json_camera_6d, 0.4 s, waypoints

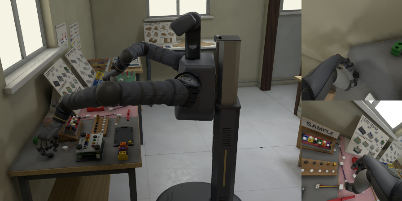R -215 -46 1569, 4 94 35, -91 -11 40, 29, tips 15 16 124, 15 78 126, 6 43 74, -10 40 66, -22 39 60. L -434 216 1260, 4 94 35, 75 -26 61, 28, tips 15 -25 124, 24 -68 126, 6 -69 125, -10 -41 66, -21 -39 60. Base. Camera 659, -4 -94 -35
{"right": {"position": [-0.215, -0.046, 1.569], "rotation": [-0.410, 0.335, -0.849, -0.911, -0.109, 0.397], "gripper": 0.029, "thumb": [0.015, 0.016, 0.124], "index": [0.015, 0.078, 0.126], "middle": [0.006, 0.043, 0.074], "ring": [-0.010, 0.040, 0.066], "little": [-0.022, 0.039, 0.060]}, "left": {"position": [-0.434, 0.216, 1.260], "rotation": [-0.666, -0.237, 0.708, 0.745, -0.260, 0.614], "gripper": 0.028, "thumb": [0.015, -0.025, 0.124], "index": [0.024, -0.068, 0.126], "middle": [0.006, -0.069, 0.125], "ring": [-0.010, -0.041, 0.066], "little": [-0.021, -0.039, 0.060]}, "base": [0.000, 0.000, 0.000]}

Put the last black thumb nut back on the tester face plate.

{"right": {"position": [-0.215, -0.046, 1.569], "rotation": [-0.409, 0.335, -0.849, -0.911, -0.109, 0.397], "gripper": 0.029, "thumb": [0.015, 0.016, 0.124], "index": [0.015, 0.077, 0.125], "middle": [0.006, 0.043, 0.073], "ring": [-0.010, 0.041, 0.065], "little": [-0.021, 0.039, 0.060]}, "left": {"position": [-0.434, 0.228, 1.265], "rotation": [-0.672, -0.235, 0.703, 0.740, -0.261, 0.620], "gripper": 0.017, "thumb": [0.015, -0.030, 0.124], "index": [0.024, -0.061, 0.126], "middle": [0.006, -0.064, 0.125], "ring": [-0.010, -0.041, 0.066], "little": [-0.021, -0.039, 0.060]}, "base": [0.000, 0.000, 0.000]}
